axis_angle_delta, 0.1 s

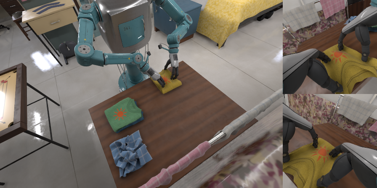R 528 -38 748, -9 33 -94, 99 14 -4, 86, tips 15 -3 124, 21 96 125, 4 100 125. L 515 62 747, -8 -32 -94, -99 14 4, 86, tips 15 3 124, 21 -96 126, 4 -101 125. Base. Camera 1022 -370 1430, -55 21 -81, 51 85 -12

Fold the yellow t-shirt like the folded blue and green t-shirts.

right position: -0.3 0.0 -0.1; gripper: 9.6; thumb: 0.0 -0.6 -0.1; index: 0.0 0.4 0.0; middle: 0.0 0.6 -0.1
left position: -0.3 0.0 -0.1; gripper: 9.3; thumb: 0.0 0.4 0.0; index: 0.0 -0.4 0.0; middle: -0.1 -0.5 0.0
